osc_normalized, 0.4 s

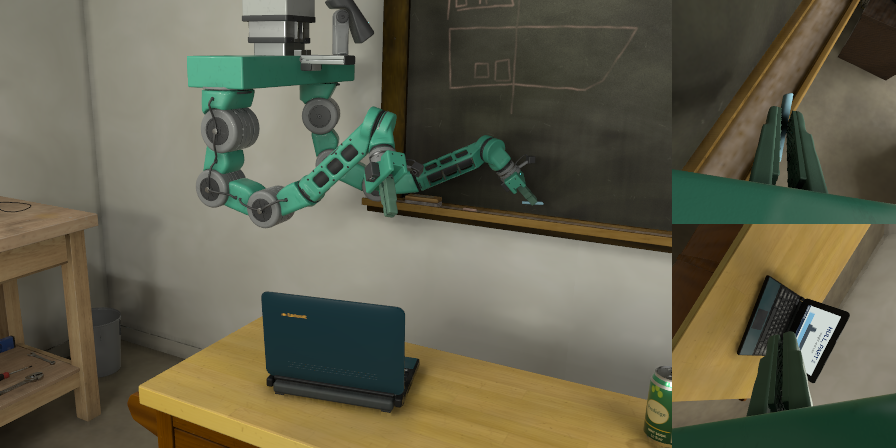R 526 -347 276, 41 -53 -74, 70 -34 63, 2. L 637 549 144, 59 34 -73, 32 -93 -17, 9. Base. Camera 1112 -1634 634, -47 84 -26, 87 49 1

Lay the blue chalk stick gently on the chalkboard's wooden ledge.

[0.000, 0.000, 0.000, 0.000, 0.000, 0.000, 0.88, -0.005, 0.116, -0.063, 0.000, 0.000, 0.000, 0.87, 0.000, 0.000, 0.000]
